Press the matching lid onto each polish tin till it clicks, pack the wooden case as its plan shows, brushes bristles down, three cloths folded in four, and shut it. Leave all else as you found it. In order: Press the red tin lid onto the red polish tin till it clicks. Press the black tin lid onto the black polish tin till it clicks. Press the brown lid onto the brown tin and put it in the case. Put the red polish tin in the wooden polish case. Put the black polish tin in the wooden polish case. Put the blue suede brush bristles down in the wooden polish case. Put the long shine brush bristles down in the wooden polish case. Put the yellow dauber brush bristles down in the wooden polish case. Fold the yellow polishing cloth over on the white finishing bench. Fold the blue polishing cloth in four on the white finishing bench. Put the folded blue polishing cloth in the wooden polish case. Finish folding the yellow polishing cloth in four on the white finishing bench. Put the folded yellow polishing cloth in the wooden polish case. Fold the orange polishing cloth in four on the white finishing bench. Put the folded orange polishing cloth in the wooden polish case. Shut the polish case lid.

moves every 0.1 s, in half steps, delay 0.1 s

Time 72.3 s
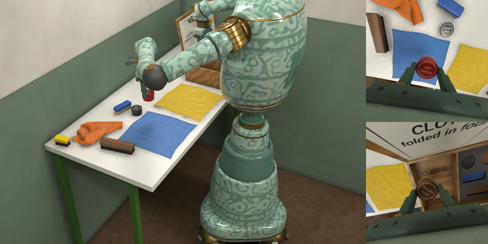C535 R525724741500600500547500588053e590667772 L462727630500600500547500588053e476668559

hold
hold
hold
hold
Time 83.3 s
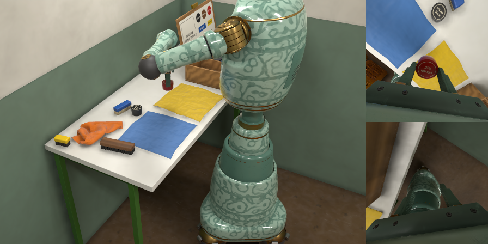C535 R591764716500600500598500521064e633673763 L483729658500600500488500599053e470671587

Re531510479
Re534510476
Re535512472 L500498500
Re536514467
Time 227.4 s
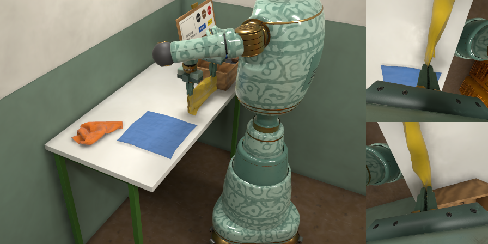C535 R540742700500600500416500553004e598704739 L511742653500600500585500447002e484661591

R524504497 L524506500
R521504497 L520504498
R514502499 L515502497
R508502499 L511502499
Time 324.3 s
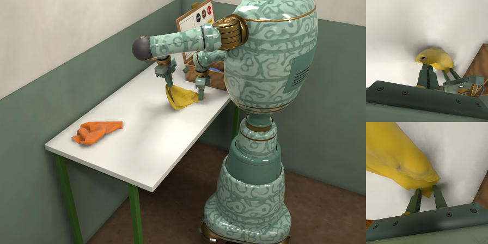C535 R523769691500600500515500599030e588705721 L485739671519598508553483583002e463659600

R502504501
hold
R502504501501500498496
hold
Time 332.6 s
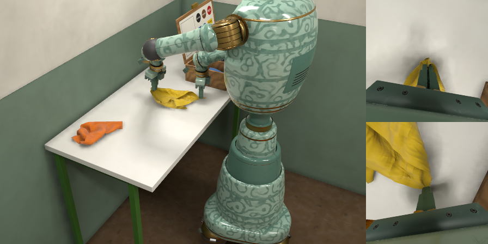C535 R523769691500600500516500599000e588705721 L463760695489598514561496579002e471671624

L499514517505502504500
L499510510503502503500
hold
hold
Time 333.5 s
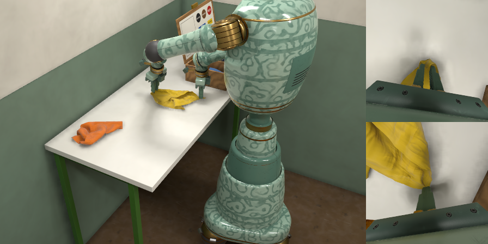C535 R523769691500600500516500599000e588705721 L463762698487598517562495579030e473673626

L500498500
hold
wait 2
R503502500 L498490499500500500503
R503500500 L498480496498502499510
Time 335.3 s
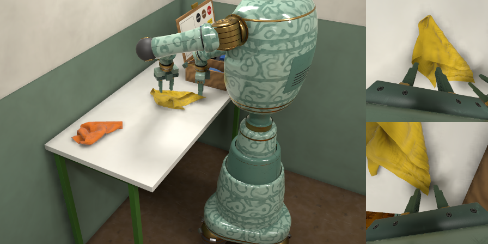C535 R522761692501600500514500599033e587703724 L482751676497600507594501534043e465664609

R500486500 L547498454491536498500
R498486499500498500507 L546498455491536498506e496492489
R499488502500498500500 L542498457494532498500e498492490
R499490502 L537498463494528498500
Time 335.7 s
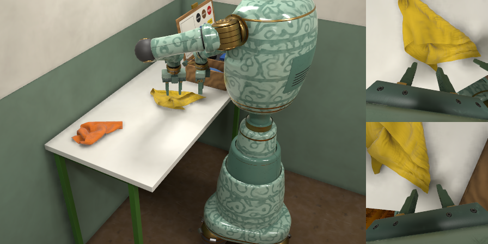C535 R522758692501600500512500599048e587702725 L491751667499600503600501508049e465663606

R500492500 L525498474496520499500
R500494500 L516500485497512500500
L508500491
R500500500500498500503 L503500497498502499500
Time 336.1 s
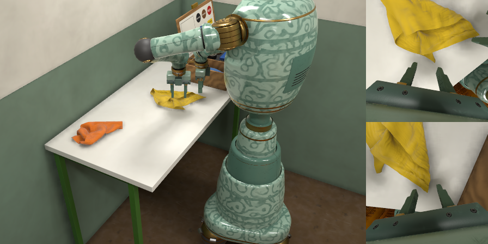C535 R522757692500600500511500599048e586702725 L496751662500600501600500495049e465663605

R501500498
R501500498500500500500
hold
hold
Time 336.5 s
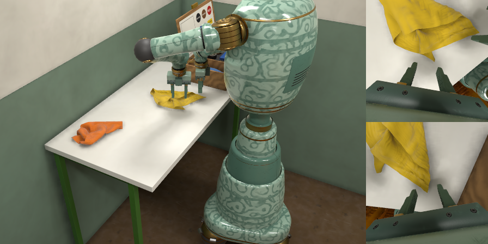C535 R522757692501600500511500599051e586702725 L496751662500600500600500494049e465663605

R498500499500504500500 L501498498500498500500
R500500497500508500500 L500498497500496500500
R497502495500516500500 L498500493500494500500
R495502493500522500500 L496500489500492500500
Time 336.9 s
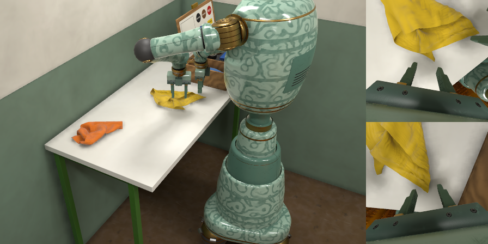C535 R522757691501600500517500599051e586702724 L496751661500600500600500497049e465663604

R492504491500528500500 L496500486500488500500
R492504491500532500500 L496498486500486500500
R492504491500534500500 L496498486500486500500
R493504489500534500500 L495500485500486500500
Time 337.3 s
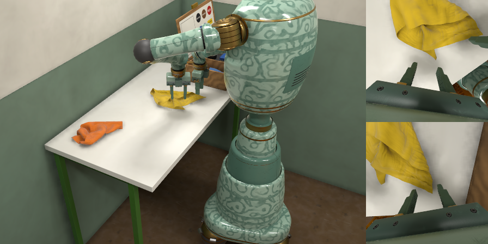C535 R520758689501600500541500591051e585703722 L495750658500600500600500508049e464662601

R493506489500536500500 L495500485500486500500
R492506491500534500500 L495500485500488500500
R492506491502534501500 L495498485499486502500
R493504489502534501500 L496498486499486502500
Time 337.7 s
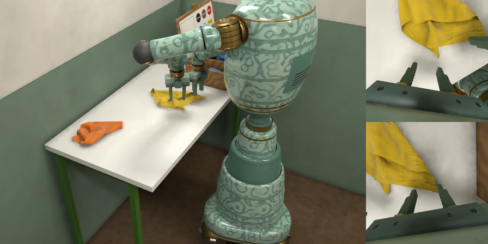C535 R518760687500600500560500580051e584703719 L494751655500600500599500516049e464662598

R494506492500534500500 L496498486500486500500
R495510493500534500500 L495500485500486500500
R495520493500530500500 L495500488500488500500
R495528493500526500500 L496500489500490500500
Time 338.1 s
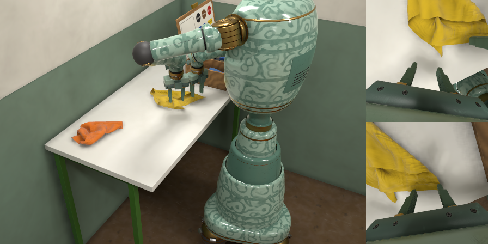C535 R517763686501600500579500562051e583705716 L492750652500600500596500526049e464662595

R498526496500518500500 L498498493500492500500
R500518497502510501500 L500498494
R501510498 L500500497
R500504500499502502500
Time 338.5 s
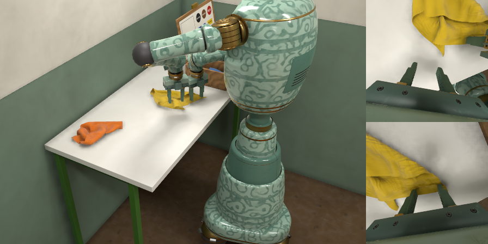C535 R517767685500600500583500556051e583706714 L492750651500600500596500529049e464662594

R500500500 L500500500
hold
hold
R501502498
R500504500
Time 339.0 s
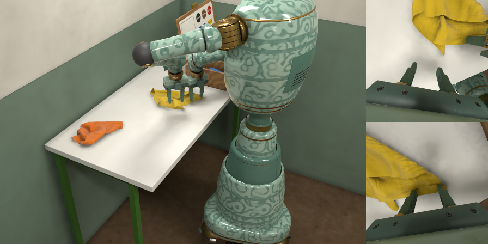C535 R517767685500600500583500556051e583706714 L492750651500600500596500529049e464662594

R500506500
R502506501
R503508500
R500506500
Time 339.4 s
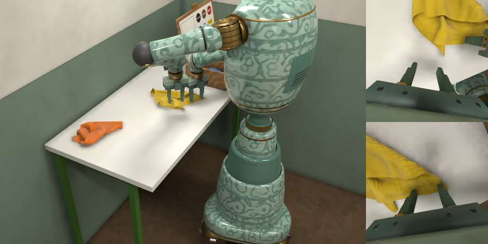C535 R517768685500600500583500556051e584706713 L492750651500600500596500529049e464662594

R500506500
R500506500500500500497
R503508500500500500508
hold
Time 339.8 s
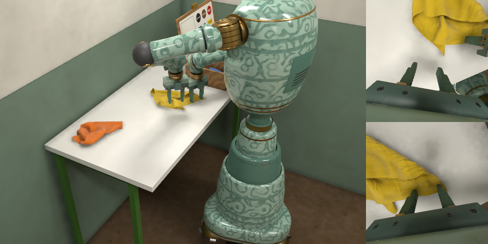C535 R516769685500600500583500556049e583706713 L492750651500600500596500529049e464662594

hold
hold
hold
R502506501500500500496
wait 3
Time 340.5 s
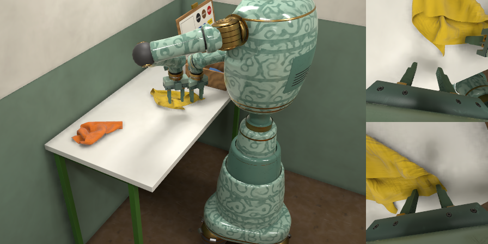C535 R516769685500600500583500556045e583706713 L492750651500600500596500529049e464662594

R503504500500500500495
hold
R503506500
hold
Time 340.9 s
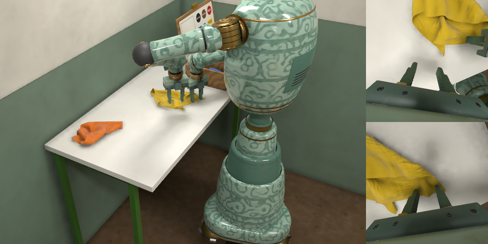C535 R516769685500600500583500556041e583706713 L492750651500600500596500529049e464662594

R503506500498500499496
hold
hold
hold
R500504500500500500496
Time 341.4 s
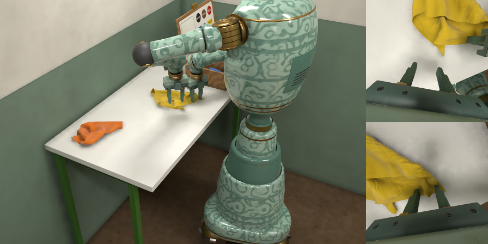C535 R516769685500600500583500556037e583706713 L492750651500600500596500529049e464662594

hold
R503506500
R503506500
R503506500500502500496
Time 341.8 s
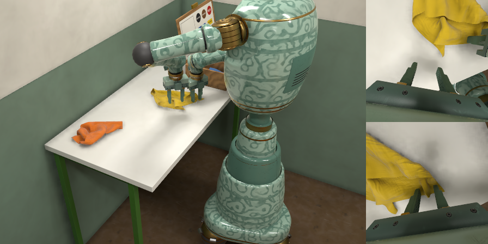C535 R516769685500600500583500556029e583706713 L492750651500600500596500529049e464662594

hold
hold
hold
R502504501500500500496
hold
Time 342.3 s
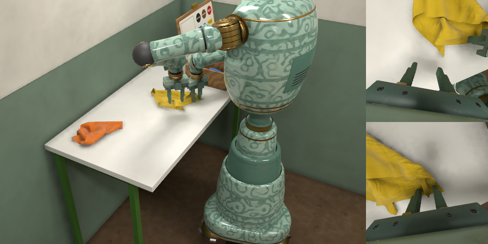C535 R516769685500600500583500556025e583706713 L492750651500600500596500529049e464662594

R502506501
hold
R503506500500500500495
hold
hold
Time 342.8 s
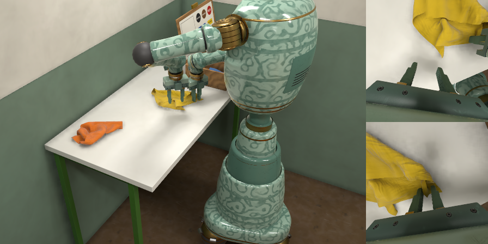C535 R516769685500600500583500556020e583706713 L492750651500600500596500529049e464662594

hold
R502506501498500499497
hold
hold
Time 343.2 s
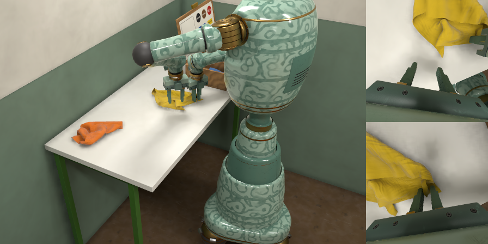C535 R516769685500600500583500556018e583706713 L492750651500600500596500529049e464662594

hold
R503504500500500500495
hold
R502506501
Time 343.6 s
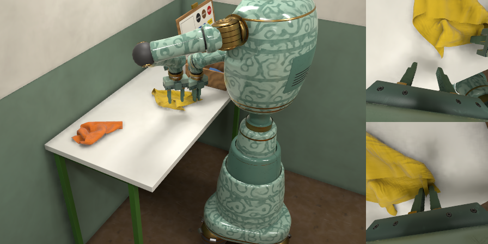C535 R516769685500600500583500556013e583706713 L492750651500600500596500529049e464662594

hold
R503506500500500500493
R503506500500500500493
hold
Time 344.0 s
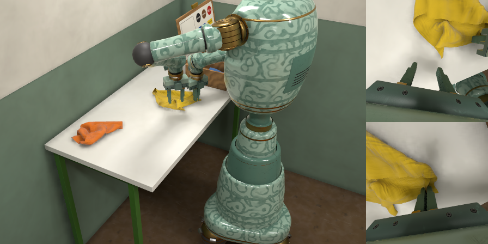C535 R516769685500600500583500556003e583706713 L492750651500600500596500529049e464662594

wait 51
R502500501 L502500501500496500500
R500492500500496500500 L500500503500494500500
R499480502500494500500 L502502504500490500500
R496468502500490500495 L505506507500484500500
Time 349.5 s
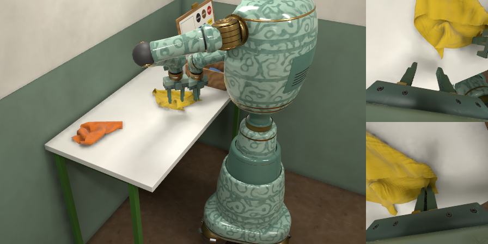C535 R516767685500600500582500558003e583706714 L492751652500600500594500533049e464662594

R492470503492486506500 L508508512501480498500
R490478502483484514500 L511510518501478498500
R490484502477482517500 L513512519500476500500
R490484502477480517500 L514512520500476500500
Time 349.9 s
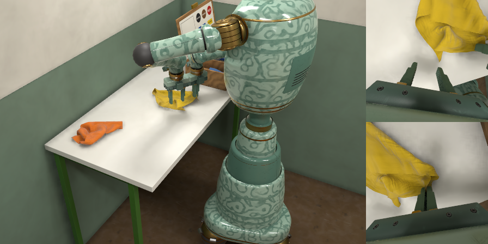C535 R515762686494599492576510565002e586706718 L494753655500600500589500545049e465664598

R489484504477480517500 L513512519500476500500
R489484504476482519500 L512512520500476500500
R490484502476482519500 L512512520500476500500
R492484503477482520500 L513512519500476500500
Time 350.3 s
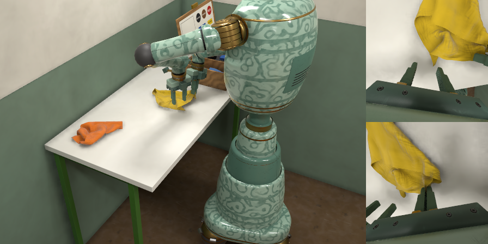C535 R512759686484595474564530571002e591706722 L496755659500600500580500560049e466667603

R492484503480484517500 L513512516500478500500
R493486502483486514500 L511510515500482500500
R494490500487488510500 L507506511500488500500
R497494500492492506500 L505504507500492500500
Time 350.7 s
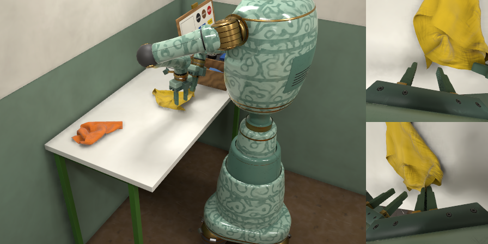C535 R511756687478588459551547572002e594706724 L498758662500600500570500571049e467669607

hold
R500498500499500502500
hold
hold
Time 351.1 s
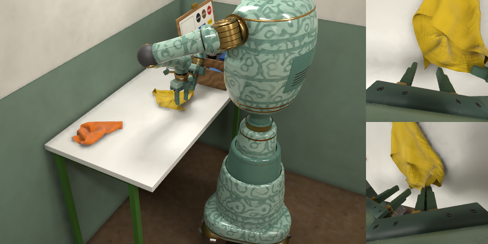C535 R510755687477587456549549572002e595707724 L499758663500600500568500573049e467670607

L501504498
L501508498502504501497
L501518498502508501500
L501526498500512500497
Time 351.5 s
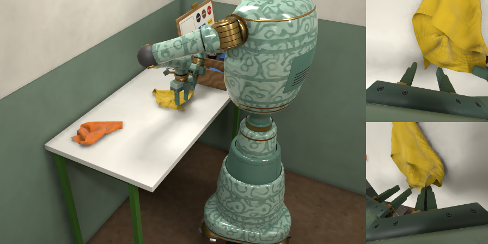C535 R510756687477587456549549572002e595707724 L499759663500600500569500572046e467671607

L501532498500512500500
L501530498500512500500
L501522498502510501500
L502514501
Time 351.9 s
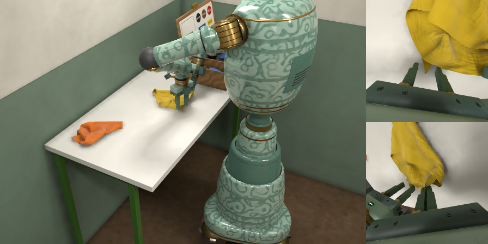C535 R510756687477587456549549572002e595707724 L499766663500600500576500565043e469674608

L502506501501502498500
hold
hold
hold
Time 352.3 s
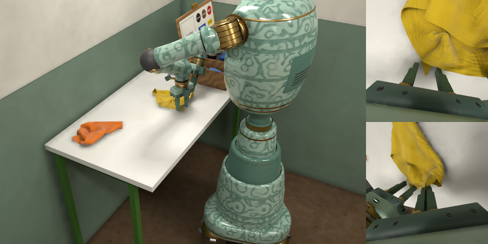C535 R510756687477587456549549572002e595707724 L499767663500600501576499565043e469675608

L501500498
L501502498
L501504498
L500504500
L500504500
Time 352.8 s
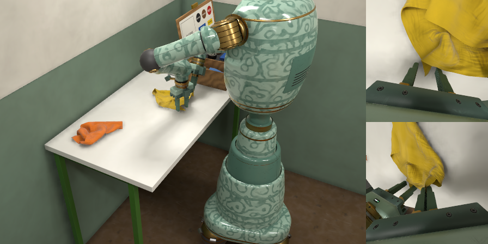C535 R510756687477587456549549572002e595707724 L499768663500600501576499565043e469675608

L500504500
L500504500
L501504498
L501504498
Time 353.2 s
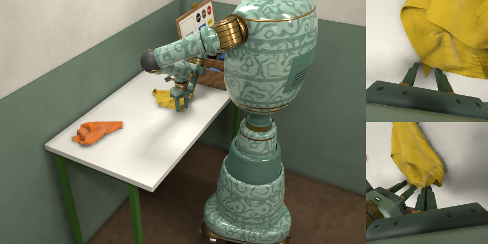C535 R510756687477587456549549572002e595707724 L499769663500600501576499565043e469676608

L501504498
hold
L500502500
hold
hold
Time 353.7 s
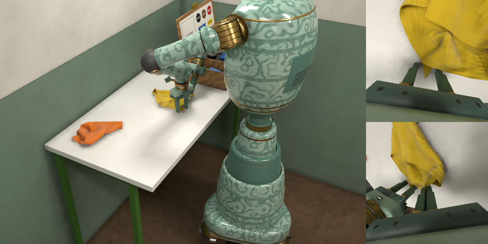C535 R510755687477587456549549572002e595707724 L499769663500600501576499565043e470676608

L500502500500500500493
hold
hold
hold
L502502501502500501493
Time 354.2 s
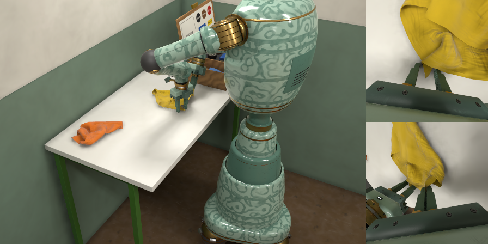C535 R510756687477587456549549572002e595707724 L499769662500600500576500565037e470676608

hold
hold
hold
L502504501500500500492
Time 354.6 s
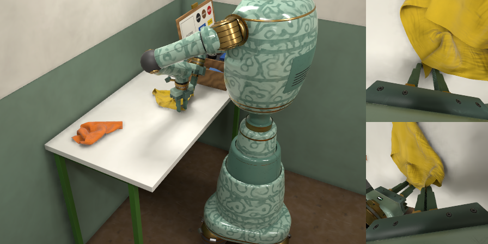C535 R510756687477587456549549572002e595707724 L499769662500600501576500564029e470676608

hold
L500502500500500500503
hold
L502504501500500500494
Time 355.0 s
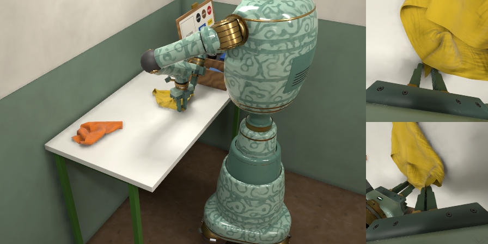C535 R510756687477587456549549572002e595707724 L499769662500600500577500564022e470676608

hold
L500502500500500500497
hold
L500504500
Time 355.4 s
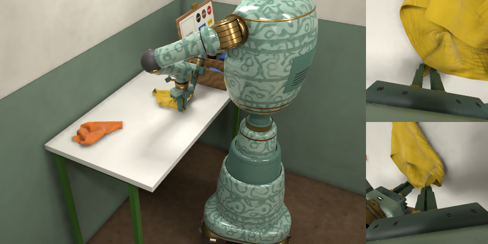C535 R510755687477587456549549572002e595707724 L499769663500600500577500564016e470676608

hold
L500504500500500500494
hold
L500502500
hold
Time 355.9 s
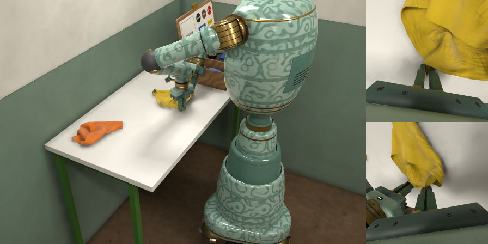C535 R510756687477587456549549572002e595707724 L499769663500600500577500564011e470676609

L500504500502500501494
L500504500502500501494
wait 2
L500502500
hold
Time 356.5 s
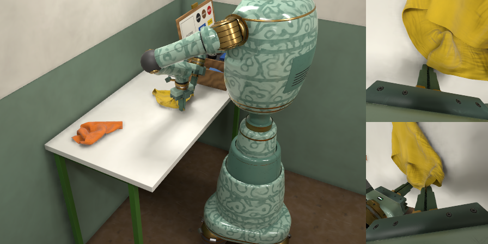C535 R510755687477587456549549572002e595707724 L499769663500600500577500564003e470676608

hold
L500504500
hold
hold
hold
L500502500
hold
hold
L500504500
hold
hold
hold
L500502500
hold
hold
L500504500
hold
hold
hold
L500502500
hold
hold
L500504500
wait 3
L500502500
hold
hold
